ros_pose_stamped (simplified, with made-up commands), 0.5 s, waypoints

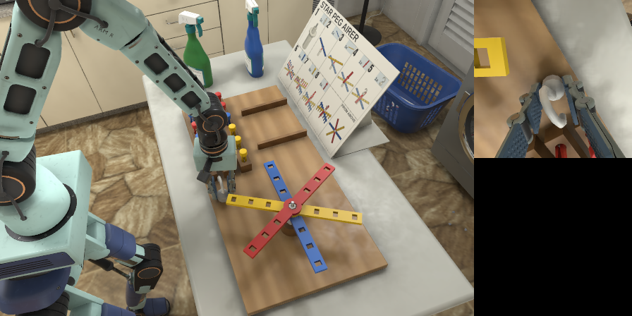R 421 66 47, -1 0 -100, -99 17 1, 30. Base. Camera 419 -509 843, 6 65 -76, 98 -18 -8
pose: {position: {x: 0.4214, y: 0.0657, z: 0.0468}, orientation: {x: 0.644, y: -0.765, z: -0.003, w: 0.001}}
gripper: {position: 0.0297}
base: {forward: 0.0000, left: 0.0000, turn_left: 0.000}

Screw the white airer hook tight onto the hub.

pose: {position: {x: 0.4358, y: 0.0546, z: 0.1065}, orientation: {x: 0.764, y: -0.646, z: -0.002, w: 0.001}}
gripper: {position: 0.0000}
base: {forward: 0.0000, left: 0.0001, turn_left: 0.000}
